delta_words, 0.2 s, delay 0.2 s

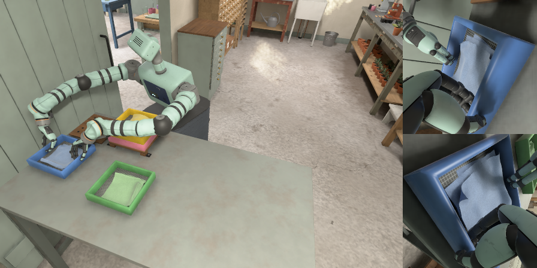R -732 822 857, -44 85 -31, 85 28 -45, 14, tips 12 26 104, 13 53 106, 3 53 105. L -544 816 789, -15 89 -43, 94 0 -33, 13, tips 13 -27 104, 17 -52 106, 4 -53 106. Base. Camera 858, 3 63 77, 100 -4 0

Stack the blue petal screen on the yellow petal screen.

R down 6 tipaway 0 open 5t500497500i501503499m500502500 L down 8 open 2t500501500i500499499m500499499 B500500500
